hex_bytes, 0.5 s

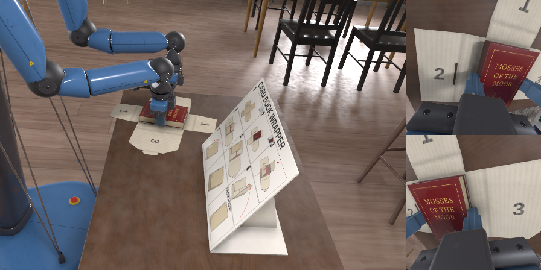R -65 724 1075, 2 97 22, -11 22 -97, 0. L -49 725 1199, -3 97 -23, -10 -23 -97, 0. Base. Camera 749, 6 58 81, 99 -11 0

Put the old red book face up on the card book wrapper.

7FE87F80F800800800FFF8167987FE800800800FF6800800800
